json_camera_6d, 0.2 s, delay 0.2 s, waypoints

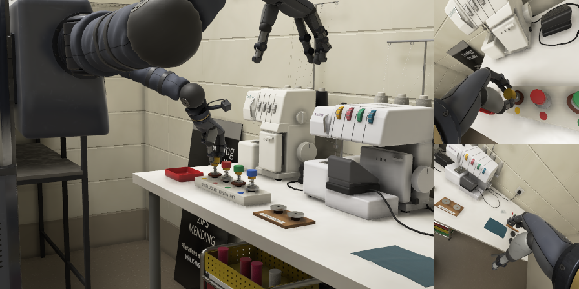R 124 -158 1026, -1 99 15, 91 -6 42, 96, tips 15 -12 123, 21 106 124, 4 106 125, -13 107 122, -28 104 102. L -8 40 1754, 0 99 14, -48 13 -87, 22, tips 16 -28 124, 24 -65 125, 6 -65 125, -10 -43 56, -22 -42 51. Base. Camera 1134, 1 -99 -15
{"right": {"position": [0.124, -0.158, 1.026], "rotation": [-0.420, -0.137, 0.897, 0.908, -0.056, 0.416], "gripper": 0.096, "thumb": [0.015, -0.012, 0.123], "index": [0.021, 0.106, 0.124], "middle": [0.004, 0.106, 0.125], "ring": [-0.013, 0.107, 0.122], "little": [-0.028, 0.104, 0.102]}, "left": {"position": [-0.008, 0.040, 1.754], "rotation": [0.876, 0.071, -0.478, -0.483, 0.125, -0.867], "gripper": 0.022, "thumb": [0.016, -0.028, 0.124], "index": [0.024, -0.065, 0.125], "middle": [0.006, -0.065, 0.125], "ring": [-0.010, -0.043, 0.056], "little": [-0.022, -0.042, 0.051]}, "base": [0.000, 0.000, 0.000]}

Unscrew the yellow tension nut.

{"right": {"position": [0.124, -0.158, 1.026], "rotation": [-0.420, -0.137, 0.897, 0.908, -0.057, 0.416], "gripper": 0.096, "thumb": [0.015, -0.012, 0.123], "index": [0.021, 0.106, 0.124], "middle": [0.004, 0.106, 0.125], "ring": [-0.013, 0.107, 0.122], "little": [-0.028, 0.104, 0.102]}, "left": {"position": [-0.008, 0.038, 1.754], "rotation": [0.932, -0.049, 0.358, 0.361, 0.140, -0.922], "gripper": 0.008, "thumb": [0.017, -0.040, 0.121], "index": [0.023, -0.061, 0.124], "middle": [0.006, -0.061, 0.124], "ring": [-0.010, -0.041, 0.057], "little": [-0.021, -0.041, 0.052]}, "base": [0.000, 0.000, 0.000]}
